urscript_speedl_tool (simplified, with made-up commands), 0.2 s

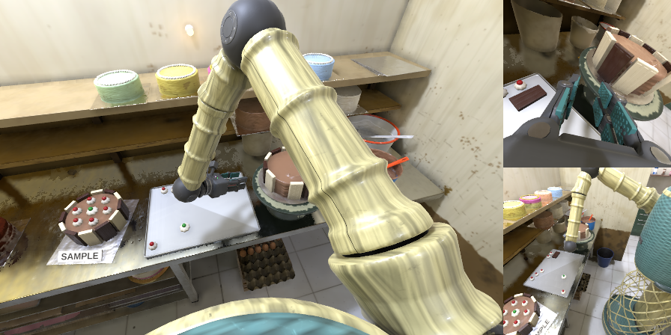R -53 634 596, 67 46 58, 70 -11 -71, 35. Base. Camera 1640, 0 69 73, 100 0 0

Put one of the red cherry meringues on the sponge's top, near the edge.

speedl(in_tool([-0.020, -0.136, 0.016, 0.28, -0.56, -0.25]), a=5)
rq_move(169)
set_base([0.000, 0.000, 0.00])
